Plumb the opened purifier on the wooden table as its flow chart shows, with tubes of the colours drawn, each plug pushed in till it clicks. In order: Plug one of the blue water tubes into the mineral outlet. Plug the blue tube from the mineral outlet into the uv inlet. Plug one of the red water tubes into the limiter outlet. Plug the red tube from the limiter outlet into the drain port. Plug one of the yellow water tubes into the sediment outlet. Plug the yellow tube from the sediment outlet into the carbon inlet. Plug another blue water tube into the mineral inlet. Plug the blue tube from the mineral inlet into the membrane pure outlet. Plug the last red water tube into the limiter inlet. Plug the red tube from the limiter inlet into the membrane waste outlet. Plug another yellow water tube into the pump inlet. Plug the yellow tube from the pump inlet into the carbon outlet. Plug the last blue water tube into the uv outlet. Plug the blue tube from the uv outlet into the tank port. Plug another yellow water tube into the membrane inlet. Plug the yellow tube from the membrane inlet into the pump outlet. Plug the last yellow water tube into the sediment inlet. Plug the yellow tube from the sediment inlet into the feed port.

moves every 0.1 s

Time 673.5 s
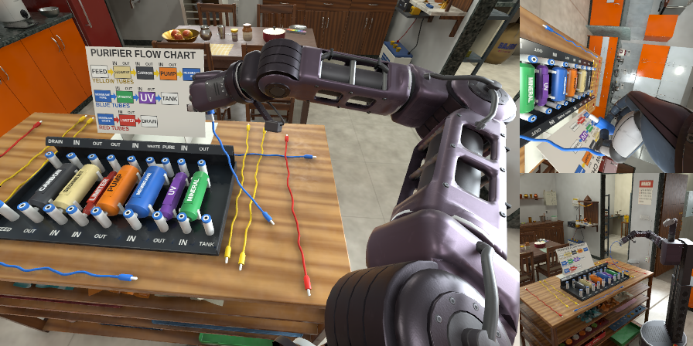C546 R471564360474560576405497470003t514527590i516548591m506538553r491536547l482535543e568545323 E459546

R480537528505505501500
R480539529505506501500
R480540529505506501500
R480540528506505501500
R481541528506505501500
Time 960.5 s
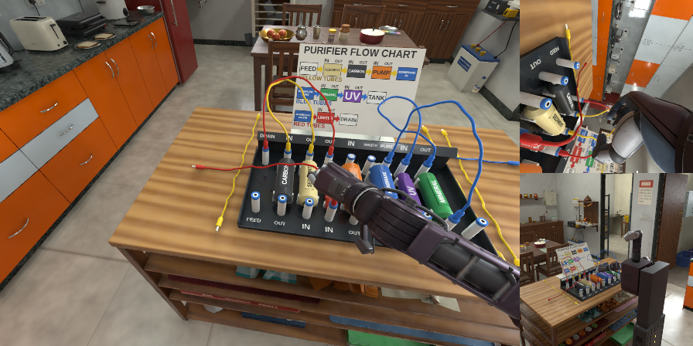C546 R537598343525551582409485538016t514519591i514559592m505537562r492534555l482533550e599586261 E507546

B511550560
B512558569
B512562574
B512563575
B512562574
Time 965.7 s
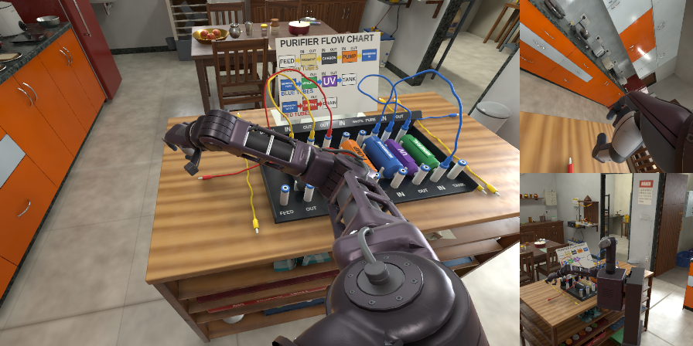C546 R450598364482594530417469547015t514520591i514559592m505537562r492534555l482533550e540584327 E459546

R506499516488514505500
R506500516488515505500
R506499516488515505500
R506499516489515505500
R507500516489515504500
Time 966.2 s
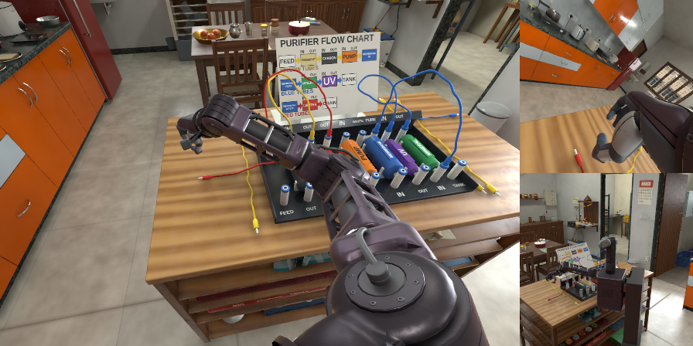C546 R453598372478597514436475573015t514520591i514559592m505537562r492534555l482533550e537585328 E459546

R507501516489515505500
R507502516489515505500
R508505516490515505500
R508510516490516505500
R508518516490516506500
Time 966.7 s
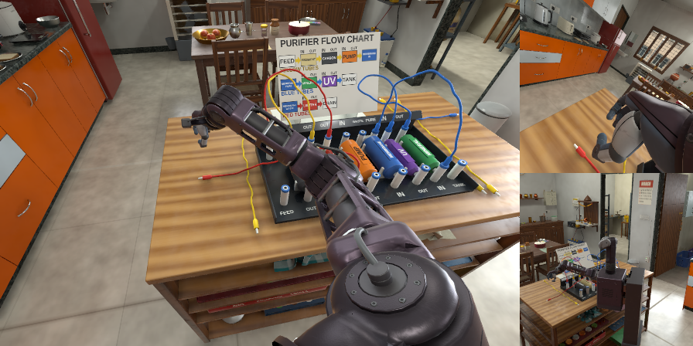C546 R456600380472596502458486589015t514520591i514559592m505537562r492534555l482533550e534585328 E459546

R508524516490515506500
R508532515491515505500
R508540513492514504500
R506545510495511503500e498513493
R504546507496508503500
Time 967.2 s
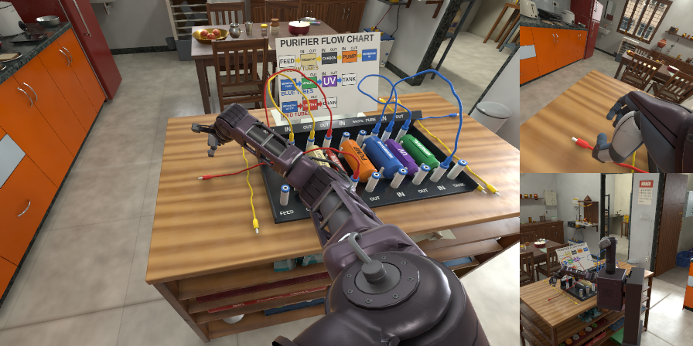C546 R460619389463593494485500599015t514520591i514559592m505537562r492534555l482533550e532591325 E459546

R502542503498505502500
R501538501
R500531499
R501524499
R500516498
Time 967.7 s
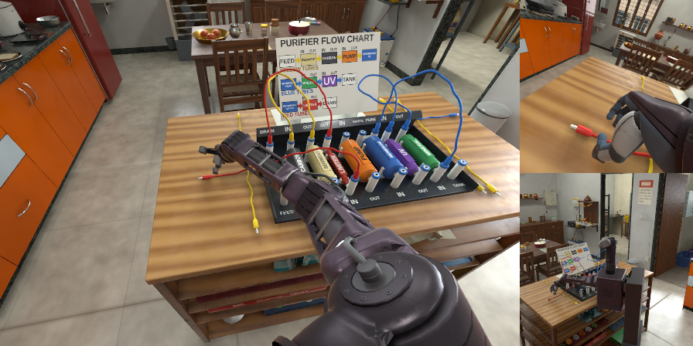C546 R461637390461592494489502599015t514520591i514559592m505537562r492534555l482533550e529597321 E459546

R500510499
hold
hold
hold
R500499498
R499500498
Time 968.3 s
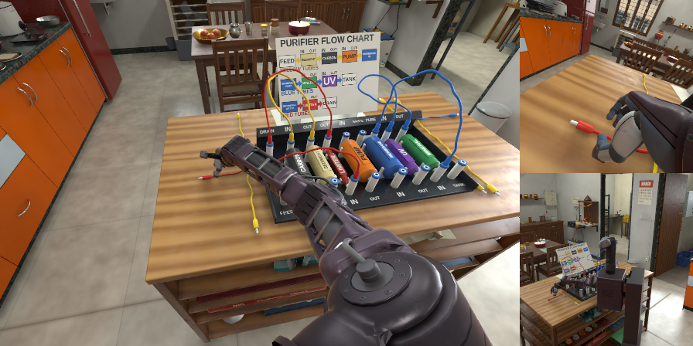C546 R461640390461592494489502599015t514520591i514559592m505537562r492534555l482533550e529598321 E459546

R495504499500499502500
R491509500499497504500
R486515499499495507500
R484518499499494507500
R486517499499496505500
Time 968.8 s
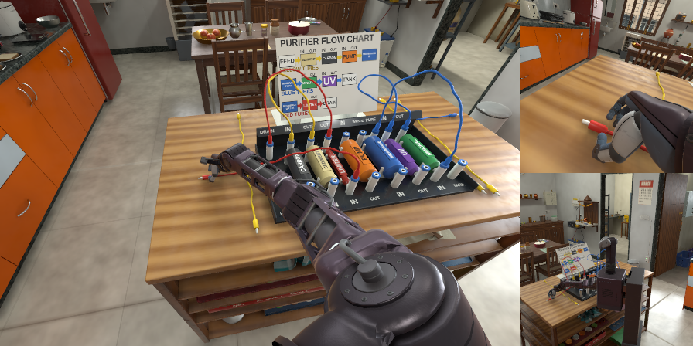C546 R455647390453588489482502598015t514520591i514559592m505537562r492534555l482533550e523598320 E459546

R490513499500498503500
R494510498
R497507498
R499503498500500500500
hold
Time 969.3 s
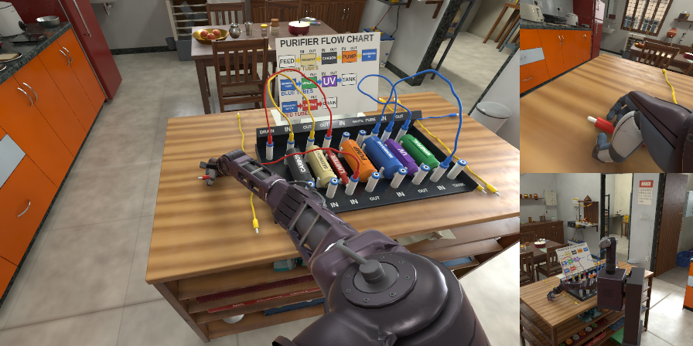C546 R453651390452587489480502598015t514520591i514559592m505537561r492534555l482533550e519599320 E459546

hold
Rt501504500i501495500
hold
Rt500504500i500495500
Rt500503500i500495500
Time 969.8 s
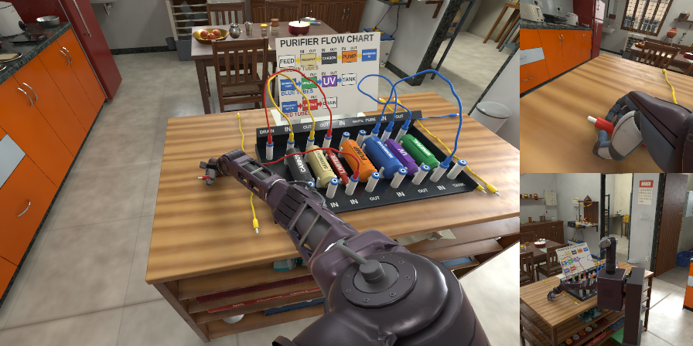C546 R453651390452587489480502598009t515524591i515554592m505537561r492534555l482533550e519599320 E459546

Ri500495500
Rt500502500i501495500
Rt500502500i500499500
Ri500501500
Rt501506497i502492496m499500500r500500499l500500499
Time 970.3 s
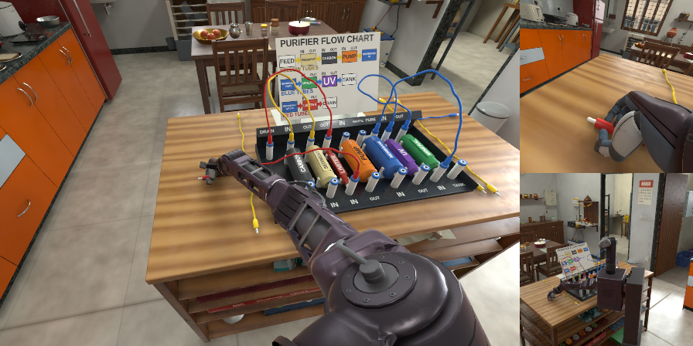C546 R453651390452587489480502598005t515526591i515551592m505537561r492534555l482533550e519599320 E459546

Rt501513492i503485490m500500498r500500497l500500498
R499500498t502519488i504480486l501500498
R499497499i503483488m500500497l501500498
R500492499t503519489i503482488r500500498l501500498
R503485499m500500497r500500498
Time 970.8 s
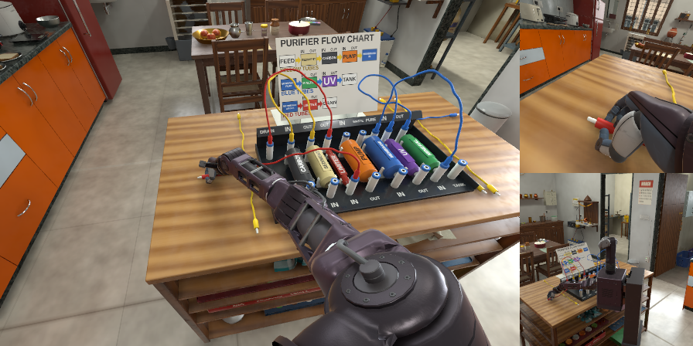C546 R453649390452587488480502598002t514528590i515549591m505537558r492534552l483533547e519599320 E459546

R505481499r500500498l500500498
R505480500m500500497r500500498l500500498
R504482500
R502489499m500500498r500500498l500500498
hold
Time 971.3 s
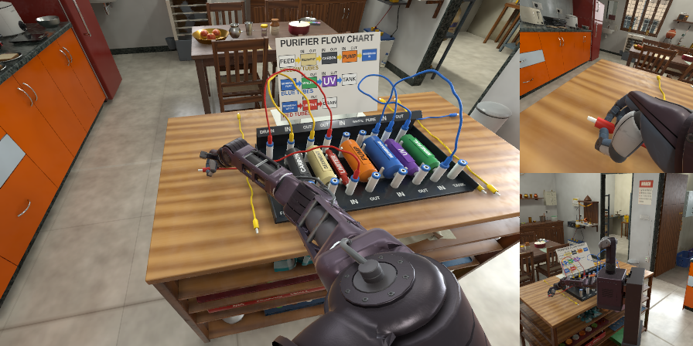C546 R455642390452587489481502598002t515528590i516549591m505537554r492534549l482533544e524597321 E459546

hold
Rm500501499r500501499l500501499
hold
hold
R500498499
Rr499501499l500501499
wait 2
R502494498501499499500
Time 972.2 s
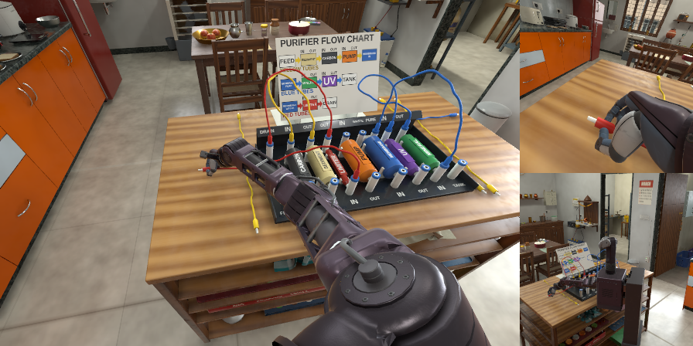C546 R455642390452587489480502598003t515528590i516549591m505538553r491535547l482535542e524597321 E459546

R503488498503497498500
R506479497506495497500
R509470497508492495500
R511463497510490493500
R512459497512489492500e523483509
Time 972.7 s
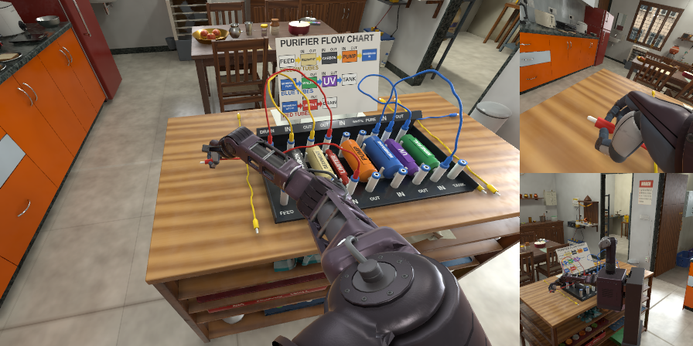C546 R459630390460591494470493595002t515528590i516549591m505538553r491535547l482535542e532594323 E459546

R512458497512488492500
R512459496512488492500
R512459496512489491500
R512459496513489491500
R513460496513489491500
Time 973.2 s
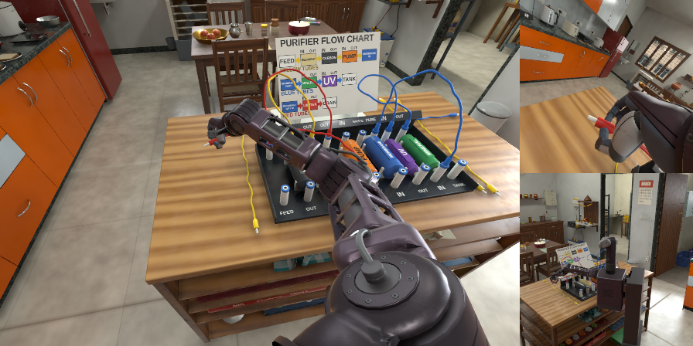C546 R465609389474596509449479583002t515528590i516549591m505538553r491535547l482535542e542585326 E459546

R514461495512489491500
R515462494512490490500
R515462493512490490500
R517463492513490490500
R518464491513490490500
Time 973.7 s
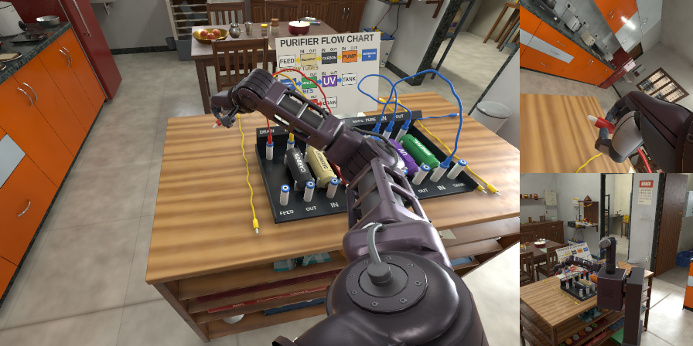C546 R474589387488595528430472566002t515528590i516549591m505538553r491535547l482535542e551575328 E459546

R520466489513490490500
R522466488512490489500
R524469486512491489500
R525470485512491489500
R526472483512492489500
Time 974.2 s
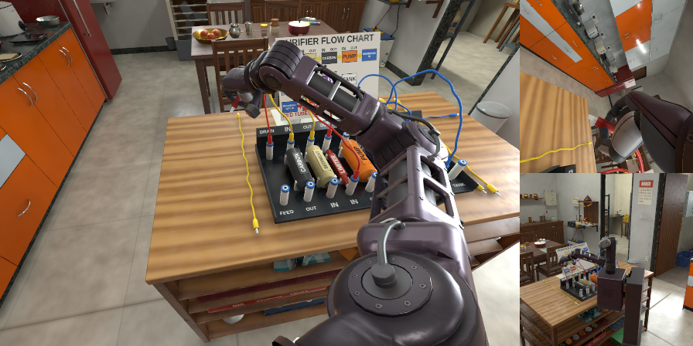C546 R486572382499588548415474546002t515528590i516549591m505538553r491535547l482535542e563564325 E459546

R526474483511492490500
R525476484510493491500
R523479486507495493500
R516485490504497496500
R509490493502499498500
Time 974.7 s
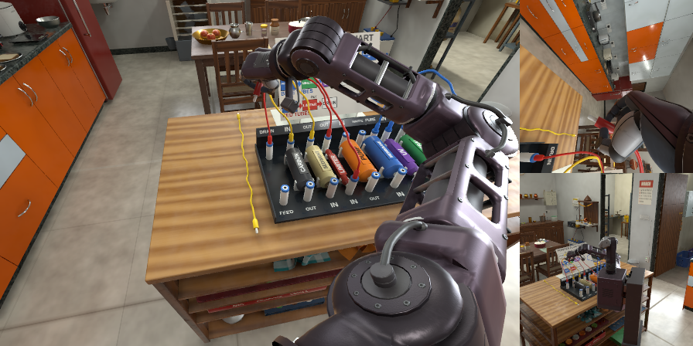C546 R499561375505579561408480533002t515528590i516549591m505538553r491535547l482535542e575554318 E459546

R503495497501500499500
hold
hold
R500500499
hold
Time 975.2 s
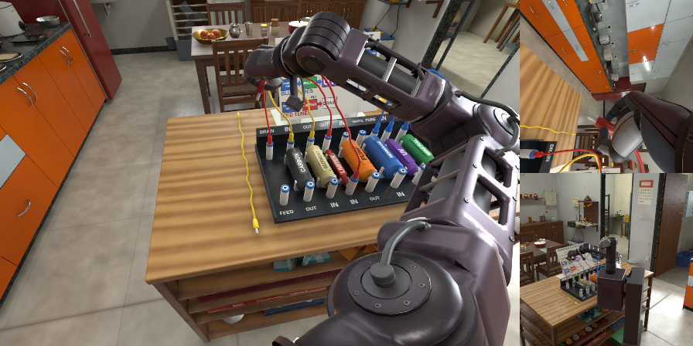C546 R500559375505578562408480533002t515528590i516549591m505538553r491535547l482535542e576552317 E459546

hold
hold
hold
R498500499
hold
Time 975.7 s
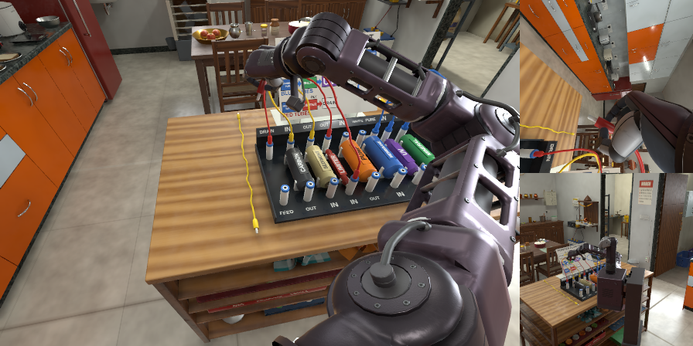C546 R500560375505578562408480533002t515528590i516549591m505538553r491535547l482535542e576552317 E459546

hold
R499499500
hold
hold
hold
B499499501
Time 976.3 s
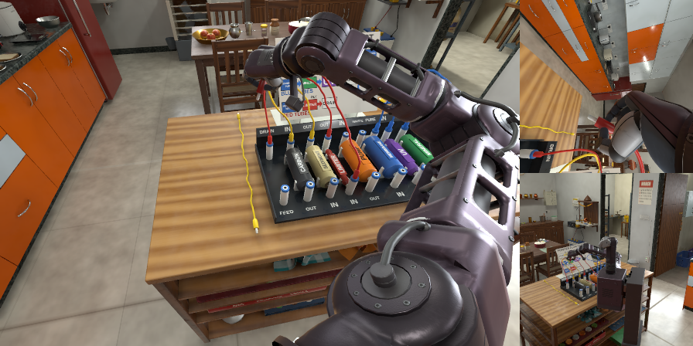C546 R500560375505578562408480533002t515528590i516549591m505538553r491535547l482535542e576553317 E459546

B495496503
B490492506
B484487509
B479482513
B474477516
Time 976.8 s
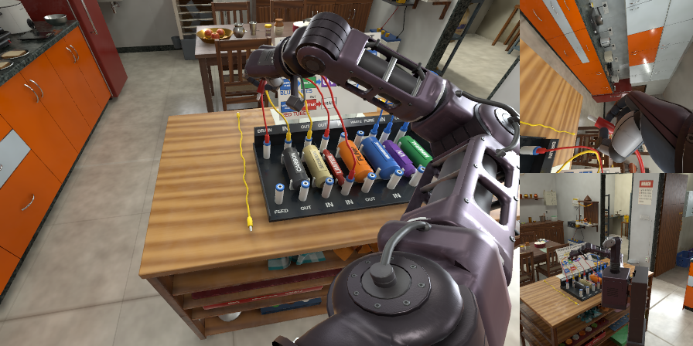C546 R500560375505578562408480533002t515528590i516549591m505538553r491535547l482535542e576552317 E459546

B469473519
B465470521
B460466524
B456463526
B454460528
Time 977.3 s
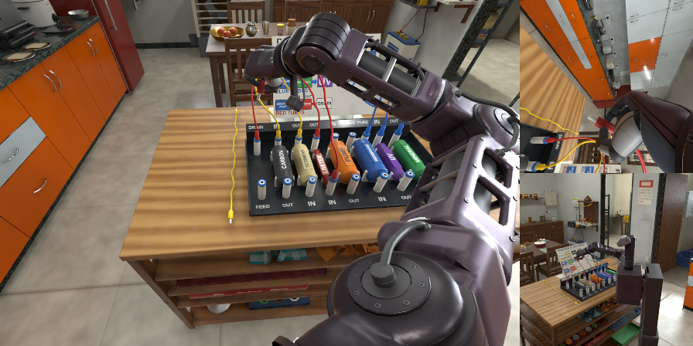C546 R500560375505578562408480533002t515528590i516549591m505538553r491535547l482535542e575553317 E459546

R500499498 B451457530
B449455532
B446453533
B445451534
B444451534
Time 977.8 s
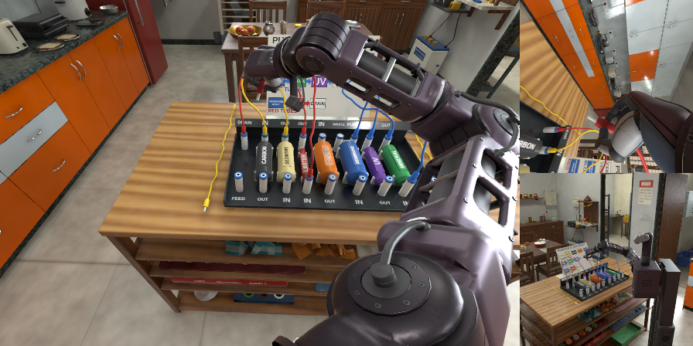C546 R500559375505578562408480533002t515528590i516549591m505538553r491535547l482535542e574553317 E459546

B443450535
B443451535
B445452534
B445452533
B447454532
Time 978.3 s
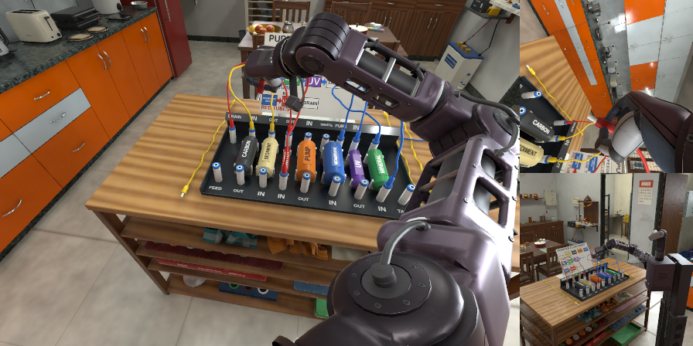C546 R500559375505578562408480533002t515528590i516549591m505538553r491535547l482535542e573553317 E459546

B449455531
B452457530
B455460528
B459465525
B462468523
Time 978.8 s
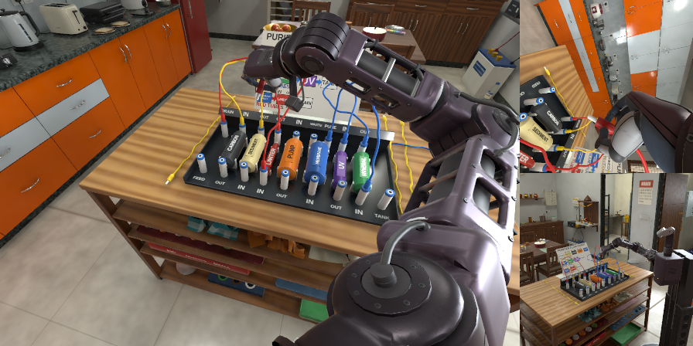C546 R499560375505578562408480533002t515528590i516549591m505538553r491535547l482535542e574553317 E459546

B466472520
B471475518
B476480515
B481484512
B486489508
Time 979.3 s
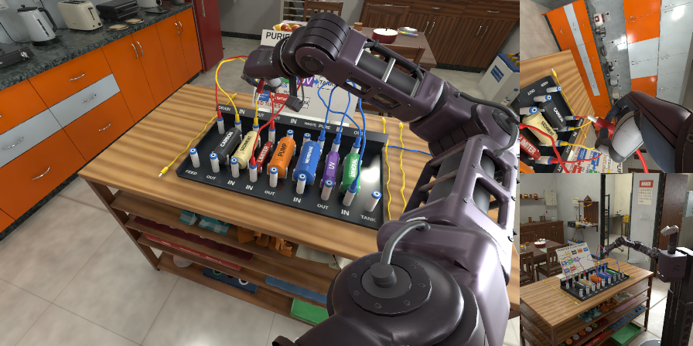C546 R499559375505578562408480533002t515528590i516549591m505538553r491535547l482535542e575553317 E459546

B492493504
hold
hold
hold
hold
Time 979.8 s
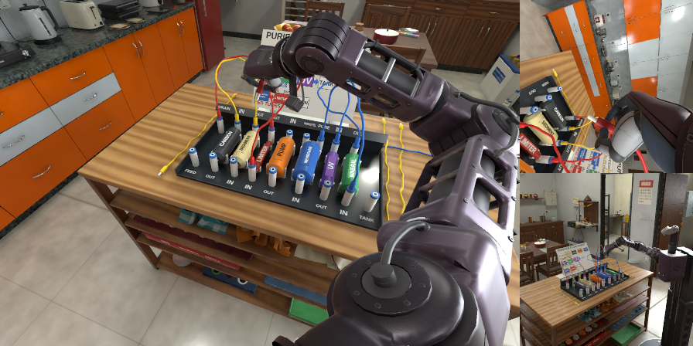C546 R500560375505578562408480533002t515528590i516549591m505538553r491535547l482535542e576553317 E459546

hold
hold
hold
hold
hold
hold
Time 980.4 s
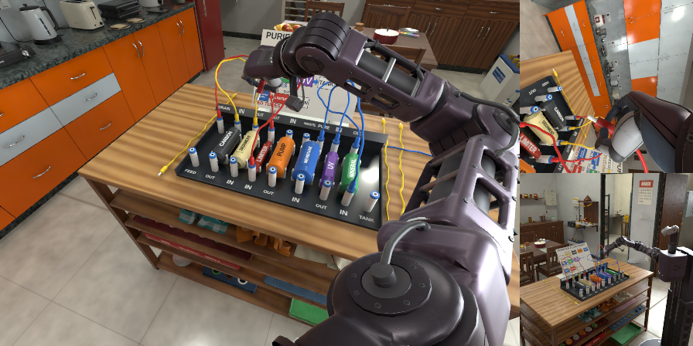C546 R500560375505578562408480533002t515528590i516549591m505538553r491535547l482535542e576553317 E459546

R502500503501501499500
R506502508502502498500
R513504517503504497500
R520506525504506496500
R525508532505508495500
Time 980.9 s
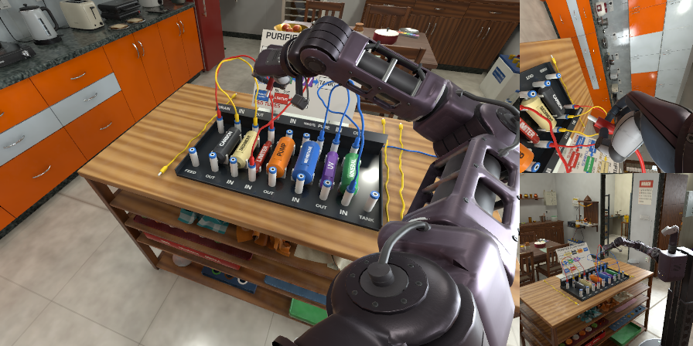C546 R507562384513575565409483539002t515528590i516549591m505538553r491535547l482535542e577552316 E459546

R528510536506509493500
R529512537506509492500
R529514538506509492500
R528518536506509492500
R526522534506510492500
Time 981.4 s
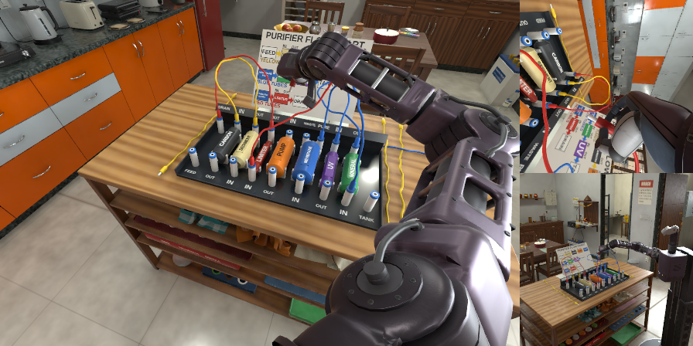C546 R523569404533565568415490551002t515528590i516549591m505538553r491535547l482535542e576555317 E459546

R524528531505510491500
R522534529504509491500
R520538526503507493500
R518541523503506495500
R515544520502504496500
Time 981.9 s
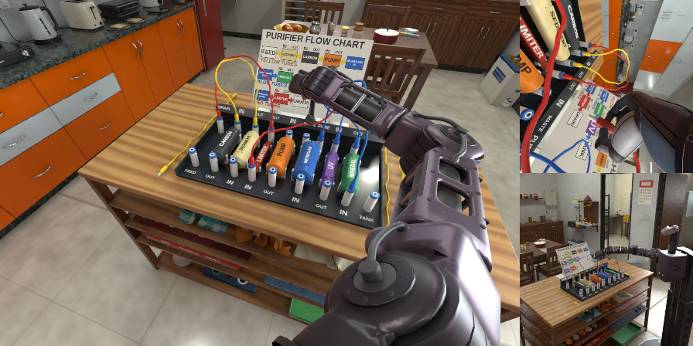C546 R535588418550557566422497562002t515528590i516549591m505538553r491535547l482535542e570563321 E459546

R513546518
R512547516
R511546514
R510542512
R508537510
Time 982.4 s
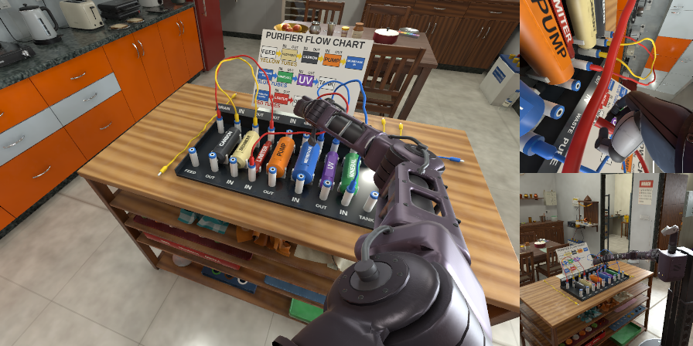C546 R541611426551556565422498563002t515528590i516549591m505538553r491535547l482535542e563574322 E459546

R506529508
R504522505
R503514503
R501508501
hold
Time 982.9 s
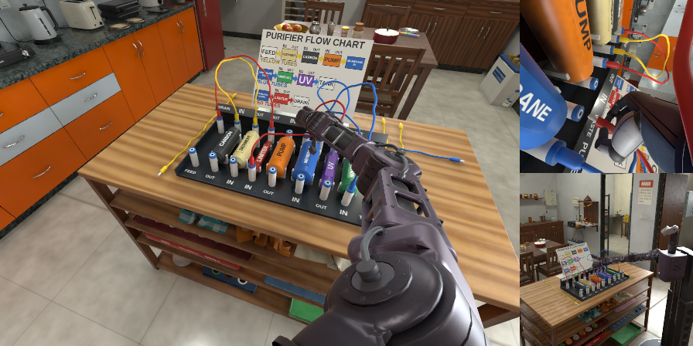C546 R543620429551556565422498563002t515528590i516549591m505538553r491535547l482535542e557579324 E459546

hold
hold
hold
hold
R500498498
hold
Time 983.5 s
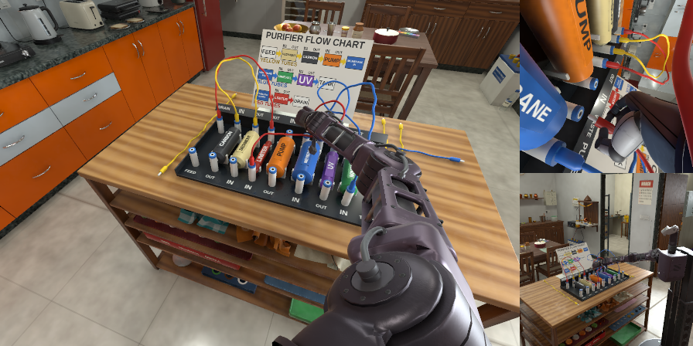C546 R543620429551556565422498563002t515528590i516549591m505538553r491535547l482535542e557579324 E459546

R500499498
hold
hold
R499503497502501498500
R499507496504501497500t502517490i504481486r500501500
R499508497503501497500
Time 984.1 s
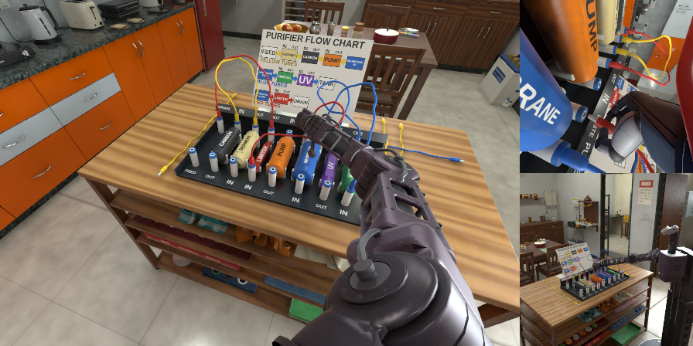C546 R543622428553552567423498563002t515528590i516549591m505538553r491536547l482535542e556581323 E459546

R499506498
R499503499501500499500
R500502499
R501501500
R501500500
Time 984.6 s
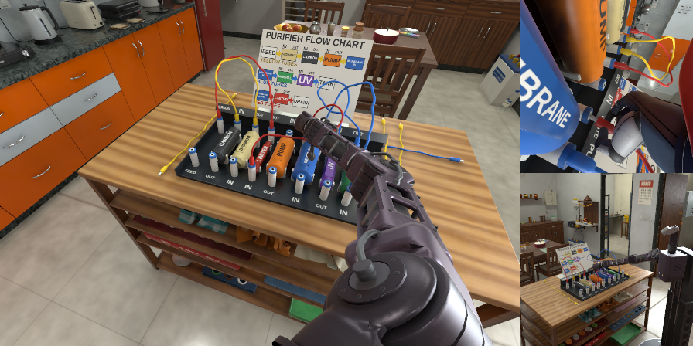C546 R544624429554551567423498564002t516528590i516548591m505538553r491536547l482535542e555583323 E459546

R500500500
R500501498
R498501497501500499500
R497501496502500499500
R496501495502500499500
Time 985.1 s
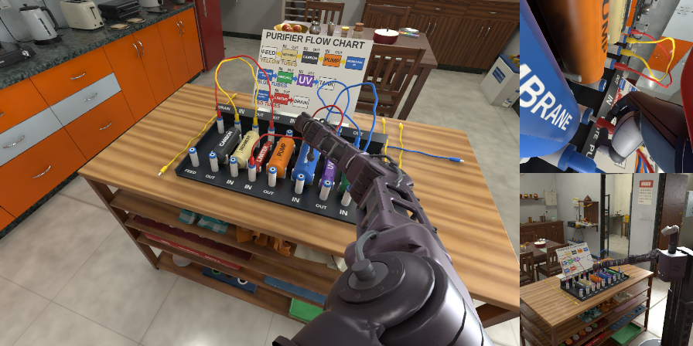C546 R543624429554549568423497564002t515528590i516548591m505538553r491536547l482535542e555584323 E459546

R497501494502500498500
R497501495
R497501495501500499500
hold
hold
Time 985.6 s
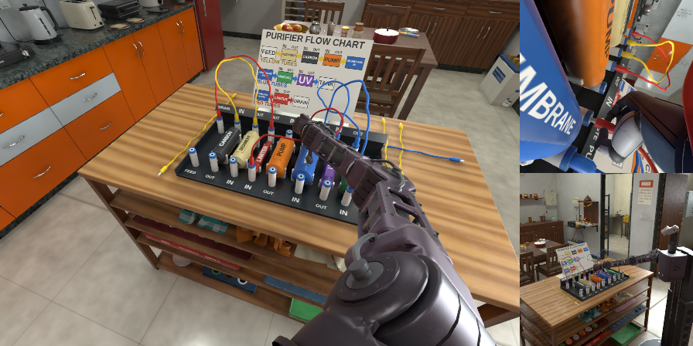C546 R542624427555547569423497563003t515528590i515548591m505538553r491536547l482535542e556586321 E459546

hold
hold
hold
hold
hold
